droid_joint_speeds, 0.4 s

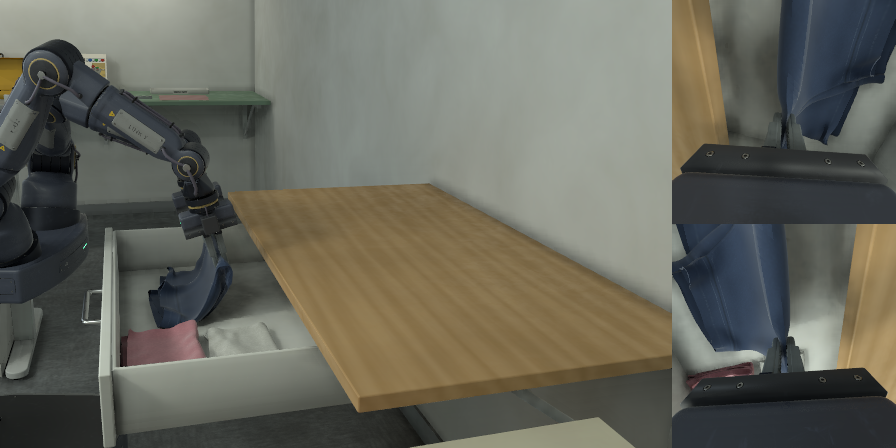R joints -7 35 -16 89 -8 41 -107, 565 -254 856, 24 6 -97, 94 25 25, 7. L joints -70 76 -66 77 -138 -59 115, 517 -82 855, 23 7 -97, -94 -26 -24, 7. Torso joints 435. Base. Camera 745 -1659 1354, 4 96 -28, 100 -4 3

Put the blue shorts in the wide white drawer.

[0.10, 0.12, 0.07, 0.00, 0.05, -0.24, -0.04, 0.95, 0.03, 0.11, 0.02, 0.04, 0.06, 0.24, -0.04, 0.96, 0.000, 0.000, 0.000, 0.000]
